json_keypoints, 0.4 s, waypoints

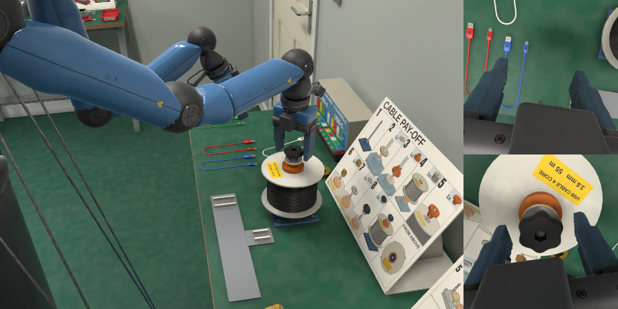R 594 95 999, 0 1 -100, -71 70 0, 70. L 494 308 1019, 42 0 -91, 0 -100 0, 70. Base. Camera 325 -858 1630, 10 83 -54, 99 -14 -4
{"right": {"points": [594.0, 94.6, 1119.0, 626.3, 63.7, 999.0, 562.3, 126.8, 999.1]}, "left": {"points": [443.9, 307.6, 1128.1, 494.0, 262.8, 1019.1, 494.1, 352.5, 1019.1]}, "base": [0.0, 0.0, 0.000]}

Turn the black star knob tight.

{"right": {"points": [591.6, 93.6, 1160.6, 624.4, 63.1, 1040.5, 559.8, 125.6, 1040.7]}, "left": {"points": [444.0, 307.7, 1128.1, 494.2, 262.9, 1019.1, 494.2, 352.6, 1019.1]}, "base": [-0.1, 0.0, 0.000]}
